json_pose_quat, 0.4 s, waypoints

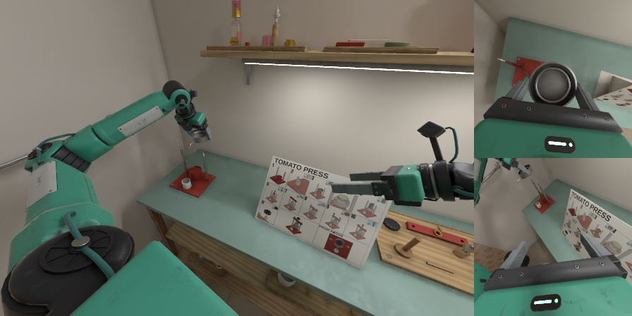R 510 -15 385, 13 81 -58, 91 -33 -25, 110. L 553 539 335, 42 8 -90, 19 -98 0, 90. Base. Camera 127 54 658, 67 45 -58, 56 -83 0
{"right": {"position": [0.510, -0.015, 0.385], "rotation": [0.349, -0.757, -0.464, -0.300], "gripper": 0.110}, "left": {"position": [0.553, 0.539, 0.335], "rotation": [0.019, -0.971, -0.095, -0.218], "gripper": 0.090}, "base": [0.000, 0.000, 0.000]}

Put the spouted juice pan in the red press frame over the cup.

{"right": {"position": [0.510, -0.016, 0.385], "rotation": [0.349, -0.757, -0.464, -0.301]}, "left": {"position": [0.553, 0.538, 0.335], "rotation": [0.019, -0.971, -0.095, -0.219], "gripper": 0.080}, "base": [-0.004, 0.015, 0.000]}
